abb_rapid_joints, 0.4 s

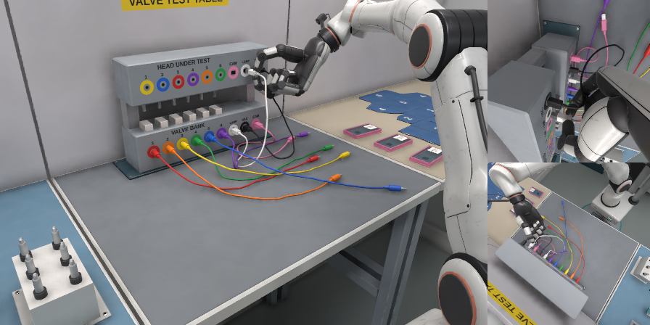R joints 26 35 61 17 108 48, 761 -54 1065, 37 93 -2, -1 -2 -100, 0, tips 24 51 154, 26 79 157, 10 64 89, -14 61 80, -31 59 72. Torso joints 357. Base. Camera -83 460 1312, 77 -45 -45, -50 -87 1
MoveAbsJ [25.7,35.3,60.9,17.0,108.3,48.2], vmax, fine, tool0;
g_MoveTo 0.0;
Set_thumb [23.7,51.3,153.7];
Set_index [26.3,79.1,156.8];
Set_middle [9.5,63.9,89.2];
Set_ring [-14.2,61.4,79.6];
Set_little [-31.1,59.3,72.4];
Set_torso [357.3];
Set_base [0.0,0.0,0.0];

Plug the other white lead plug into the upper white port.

MoveAbsJ [25.2,37.0,58.3,17.0,108.4,49.2], vmax, fine, tool0;
Set_thumb [24.6,55.3,152.8];
Set_index [26.3,74.2,154.8];
Set_middle [9.5,63.9,89.3];
Set_ring [-14.3,61.5,78.9];
Set_little [-30.5,59.4,72.7];
Set_base [0.1,0.1,0.0];
